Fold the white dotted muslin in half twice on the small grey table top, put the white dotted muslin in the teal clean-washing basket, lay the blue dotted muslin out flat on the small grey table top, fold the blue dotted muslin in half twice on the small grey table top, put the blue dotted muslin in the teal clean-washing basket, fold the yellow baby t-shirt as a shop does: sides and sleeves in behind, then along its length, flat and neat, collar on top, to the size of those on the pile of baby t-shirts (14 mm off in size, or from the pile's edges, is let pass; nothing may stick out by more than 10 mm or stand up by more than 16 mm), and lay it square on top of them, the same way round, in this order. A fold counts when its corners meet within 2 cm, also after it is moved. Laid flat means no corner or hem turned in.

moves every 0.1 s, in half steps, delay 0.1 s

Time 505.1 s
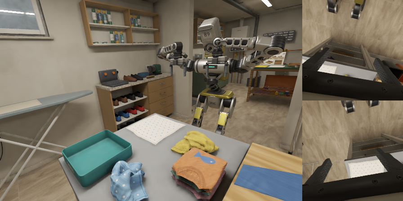C518 R551544529500600500573500432110e526500596 L610544494500600501573500432110e672501460

hold
B500500498
B500500491
B500500482
B500500473
B500500465
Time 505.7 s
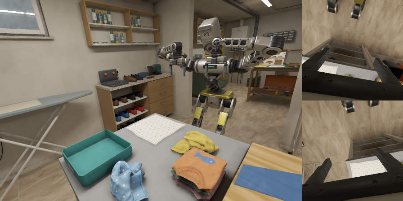C518 R549544532500600500571500429110e527500601 L607544495500600501571500429110e667501458

R500500502 B500500457
L498500500 B500500450
B500500443
R498500500 B500500436
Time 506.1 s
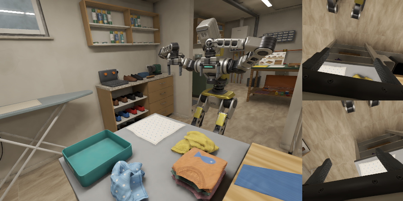C518 R545544545500600500560500420110e532500618 L597544500500600501561500420110e649501456

L500500502 B500500431
R500500502 B500500427
B500500423
B500500420
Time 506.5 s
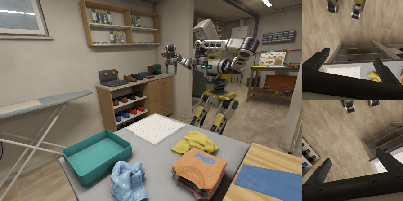C518 R541544569500600500540500408110e545500641 L580544513500600501540500408110e624501457

B500500418
B500500417
B500500417
B500500418
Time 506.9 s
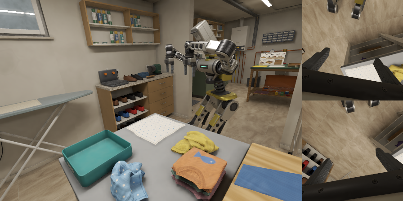C518 R542544591500600500519500402110e564500662 L569544528500600500519500402110e595501465

B500500420
B500500423
B500500428
B500500432
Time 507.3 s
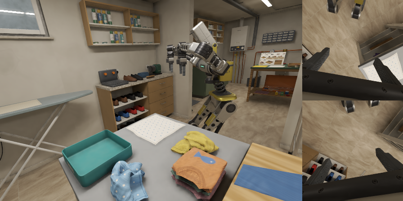C518 R549544614500600500495500400110e587500678 L560544547501600500495500400110e571501478

B500500438
B500500444
B500500451
B500500458
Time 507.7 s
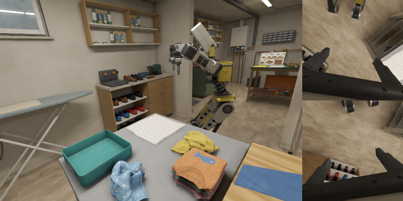C518 R558544630500600500477500403110e606500686 L557544562501600500477500403110e556501492

B500500467
R498500498 L500500498 B500500475
B500500484
L500500498 B500500492
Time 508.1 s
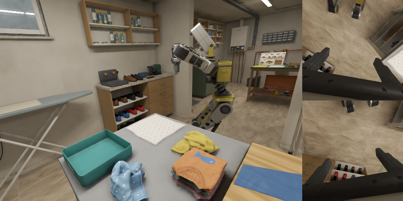C518 R563544638500600500468500405110e615500688 L556544569501600500468500405110e550501499

B503500498
B511500501
B521500501
B530500500
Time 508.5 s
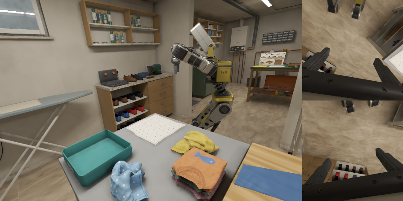C518 R561544639500600500468500405110e611500689 L554544571500600500468500405110e546501500

B538500499
B546500500
B553500500
B559500500
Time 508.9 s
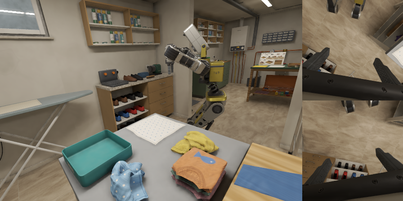C518 R545544645500600500468500405110e593500696 L537544576500600500468500405110e528501506

B563500500
B567500500
B569500500
B570500500
